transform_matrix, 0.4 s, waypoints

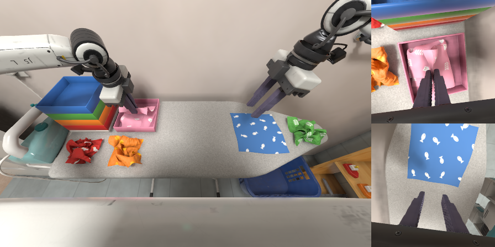R 430 -235 1024, 0 20 -98, -100 -1 0, 40. L 483 213 959, 18 0 -98, 98 0 18, 7. Base. Head 0 55. Camera 142 0 1344, 57 0 -82, 0 -100 0
right matrix: 0.006 -1.000 0.003 0.430 -0.979 -0.005 0.204 -0.235 -0.204 -0.004 -0.979 1.024; gripper: 0.040
left matrix: 0.003 0.984 0.176 0.483 1.000 -0.003 -0.003 0.213 -0.003 0.176 -0.984 0.959; gripper: 0.007
base: 0.000 0.000 0.000
head: 0.001 0.959

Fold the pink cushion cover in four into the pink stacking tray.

left matrix: 0.003 0.985 0.174 0.466 1.000 -0.002 -0.004 0.215 -0.004 0.174 -0.985 0.929; gripper: 0.006
head: -0.001 0.958
